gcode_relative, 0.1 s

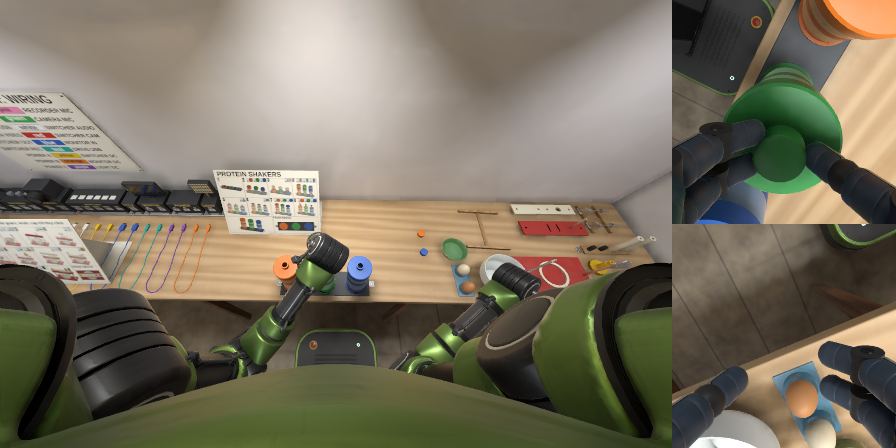R 228 -505 155, 0 0 -100, 34 94 0, 43, tips 0 -31 145, 12 29 147, -12 29 147. L 357 46 222, -4 1 -100, 93 38 -3, 24, tips 0 20 144, 12 -20 146, -12 -22 146. Base. Camera 99 -1 924, 51 0 -86, 0 -100 0

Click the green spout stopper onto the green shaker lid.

T1 G91 G1 X15.1 Y6.1 Z-3.9 A-0.1 B-0.1 C3.6 S45.9
T2 G91 G1 X0.1 Y0.2 Z5.3 A0.0 B0.0 C0.0 S28.7
T2 M100 (thumb) 0.0 1.5 0.1
T2 M100 (index) 0.0 -1.8 0.1
T2 M100 (middle) 0.0 -1.4 0.1
